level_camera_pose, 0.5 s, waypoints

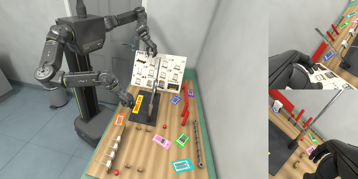R -17 526 543, 5 100 -2, 97 -5 -26, 30, tips 12 18 104, 20 60 106, 5 61 105, -8 34 55, -18 33 50. L 144 412 978, 5 100 -2, -83 5 56, 26, tips 12 -20 104, 20 -58 105, 5 -59 105, -9 -34 55, -18 -33 50. Base. Camera 706, 2 60 80, 100 -4 0
R496632386505600498597495474030t500500500i500500500m500500500r500500500l500500500 L536603495505600498417505556026t500500500i500500500m500500500r500500500l500500500 B500500500

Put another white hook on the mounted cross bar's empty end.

R486643357501600499597499476030i500499500r500500499 L536603495505600499417504556026
